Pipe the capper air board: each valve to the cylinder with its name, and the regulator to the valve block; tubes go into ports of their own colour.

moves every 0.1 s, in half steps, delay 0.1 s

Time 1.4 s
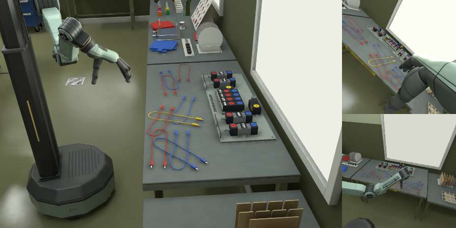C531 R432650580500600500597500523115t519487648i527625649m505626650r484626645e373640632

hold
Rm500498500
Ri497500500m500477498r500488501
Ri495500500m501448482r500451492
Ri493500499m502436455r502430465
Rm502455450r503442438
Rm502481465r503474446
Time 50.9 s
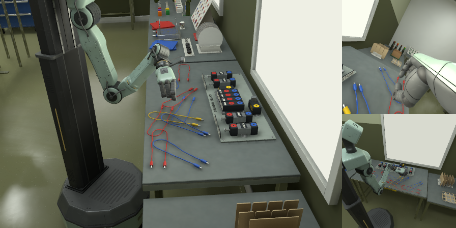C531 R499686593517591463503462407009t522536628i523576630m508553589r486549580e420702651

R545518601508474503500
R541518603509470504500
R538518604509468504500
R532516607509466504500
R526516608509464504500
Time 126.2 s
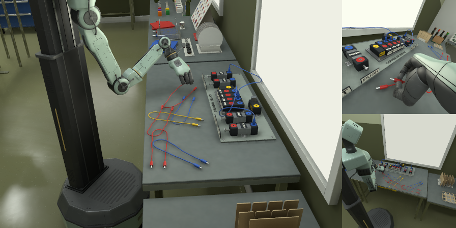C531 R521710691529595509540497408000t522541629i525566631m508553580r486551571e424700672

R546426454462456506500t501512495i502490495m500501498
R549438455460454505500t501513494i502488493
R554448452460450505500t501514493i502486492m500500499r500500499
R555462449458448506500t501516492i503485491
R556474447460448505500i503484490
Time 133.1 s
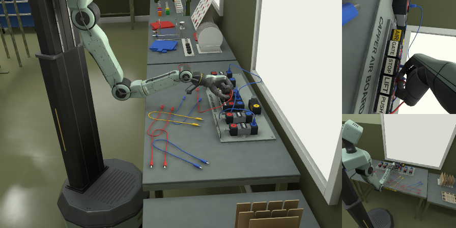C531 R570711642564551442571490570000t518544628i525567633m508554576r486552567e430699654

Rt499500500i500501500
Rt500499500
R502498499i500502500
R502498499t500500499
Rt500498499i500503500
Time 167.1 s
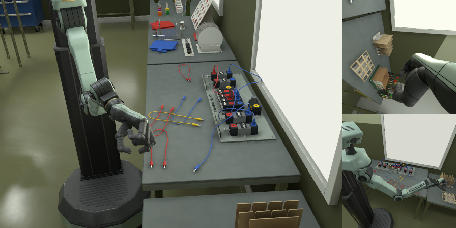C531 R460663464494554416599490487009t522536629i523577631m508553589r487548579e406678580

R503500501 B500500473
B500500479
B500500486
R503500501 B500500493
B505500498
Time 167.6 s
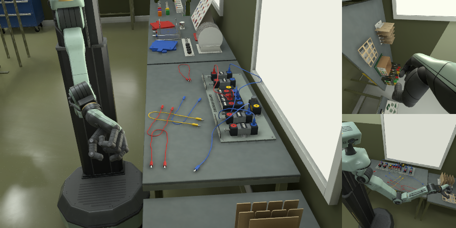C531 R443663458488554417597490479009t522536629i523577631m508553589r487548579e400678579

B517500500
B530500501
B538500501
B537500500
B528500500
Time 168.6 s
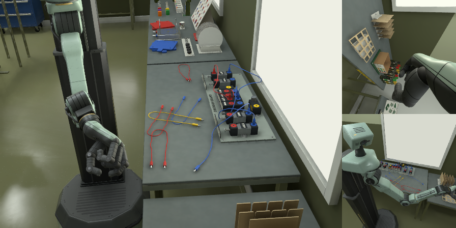C531 R447663441488554417597490480009t522536629i523577631m508553589r487548579e403678560

R503504496 B500500529
B500500536
R502496504 B500500542
B500500546
B500500551
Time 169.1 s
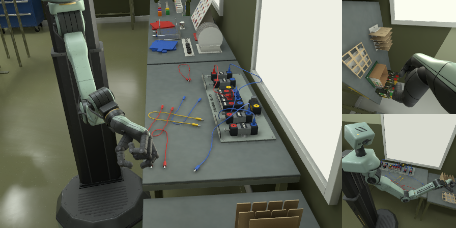C531 R472663450498554416599490492009t522536629i523577631m508553589r487548579e414678564

B500500555
R501500502 B500500559
B500500562
R501500502 B500500565
B500500566
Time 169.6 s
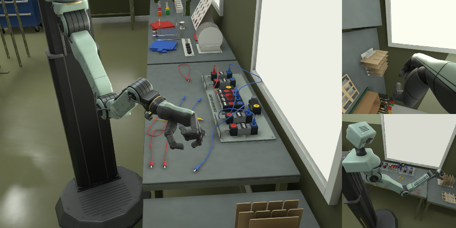C531 R513663474517554418599490513009t522536629i523577631m508553589r487548579e431678573

B500500567
B500500567
B500500567
B500500566
B500500564
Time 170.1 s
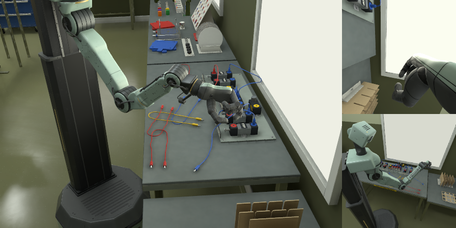C531 R552663514537554425592490538009t522536629i523577631m508553589r487548579e448678588

B500500561
B500500558
B500500554
B500500550
B500500545
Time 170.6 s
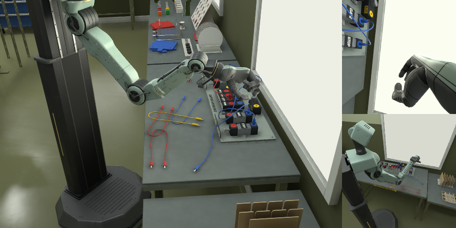C531 R578663557553554435581490558009t522536629i523577631m508553589r487548579e460678604

B500500539
R499500498 B500500534
B500500528
R499500498 B500500521
B500500514
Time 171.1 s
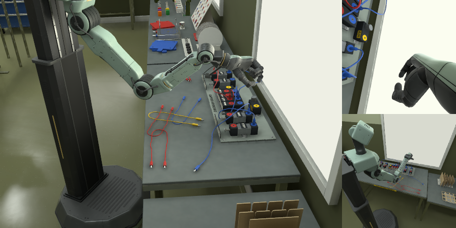C531 R589663586562554443571490569009t522536629i523577631m508553589r487548579e465678616

R498498496 B500500507
hold
hold
hold
R500500500
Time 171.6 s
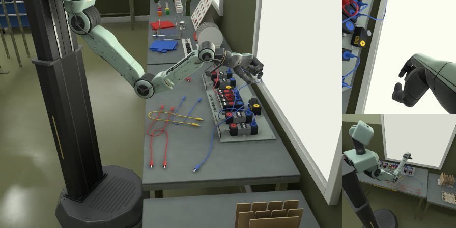C531 R591663591564554445569490571009t522536629i523577631m508553589r487548579e466678618

hold
hold
R487524493499500494500t500496500i499503500
R474550484501502488500t500492500i499507500
R460570473516516492500t500491500i499508499
R447574466535530498500
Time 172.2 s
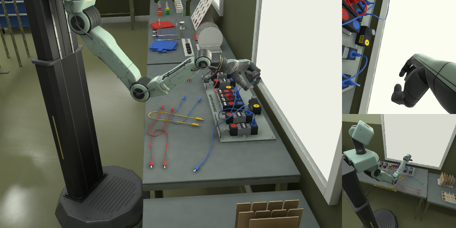C531 R587670588565552445570485569017t522531629i523582631m508553589r487548579e460683619

R440564466547538503500
R438546467549542504500i500501500
R439528468549544504500
R439518468550546506500
R441512472549548504500
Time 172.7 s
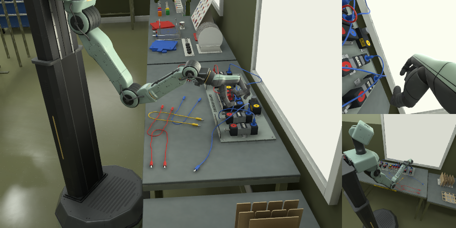C531 R569685580544577453590465527023t522527629i522586630m508553589r487548579e447691620

R444508475547548503500
R445506476546550501500
R447502475543552501500
R450502476541554501500
R450502476540554500500
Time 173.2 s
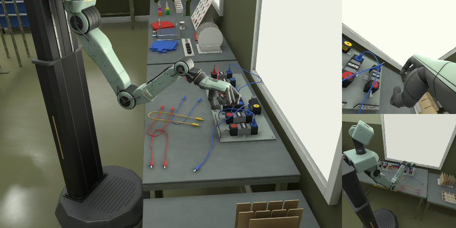C531 R553688574527593476588466467023t522527629i522586630m508553589r487548579e444693619

R452504477537556497500
R452504477534558496500
R453506474532558497500
R455508474531560495500
R459508472527562495500
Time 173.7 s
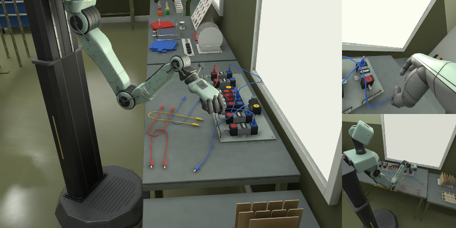C531 R539690568524597496554484418023t522527629i522586630m508553589r487548579e443693619

R461510468524564494500
R465514466522564495500
R470516464518564495500
R476520461513566495500
R480524456511566495500
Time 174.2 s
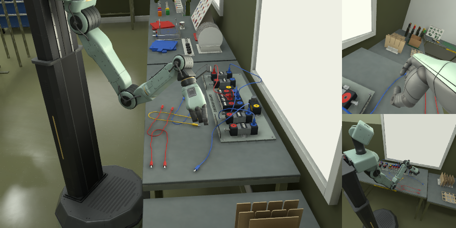C531 R530694558530595501496502400023t522527629i522586630m508553589r487548579e446691617

R482526455507566496500
R484528455505568497500
R485532454501568497500
R485536449497566499500
R483540450494562501500
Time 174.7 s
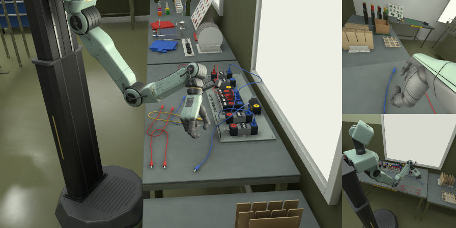C531 R525702545531594485437508423023t522527629i522586630m508553589r487548579e453686613

R483542450492558502500
R483546457494546505500
R484548468497530508500
R486540480499516507500
R488526490500506504500
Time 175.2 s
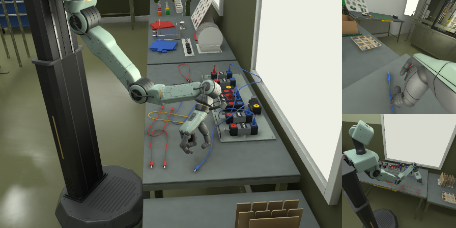C531 R520715533516594470410502456023t522527629i522586630m508553589r487548579e461678606

R494514496502502504500
hold
R500500500
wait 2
R500498500
R500488500e498490501
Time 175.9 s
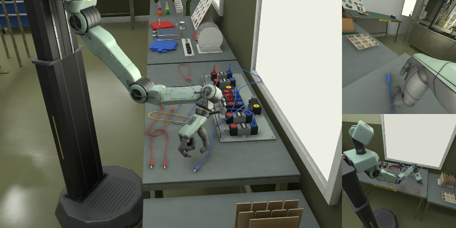C531 R518717532514595471409500458023t522527629i522586630m508553589r487548579e461677605

R500472500e498474501
R500458500e500462500
R500450500e500460500
R500454500e500462500
R501462502e498464501
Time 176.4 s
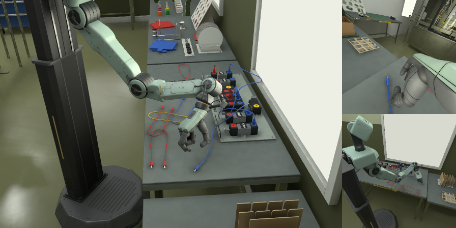C531 R518707532514595471409500458023t522527629i522586630m508553589r487548579e462668605

R501472502e498464501
R500486500e496472502
hold
hold
hold
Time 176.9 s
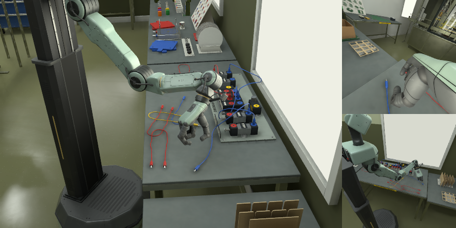C531 R518702532514595471409500458023t522527629i522586630m508553589r487548579e461662605

hold
R501522502500502500500
R503548505500508500500
R505558504500512500500
R506554504500514500500
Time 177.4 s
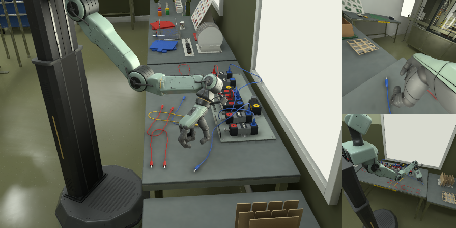C531 R519708532513595470408500460023t522527629i522586630m508553589r487548579e462662605

R504540503
R501522502
R499510503501500497500
hold
hold
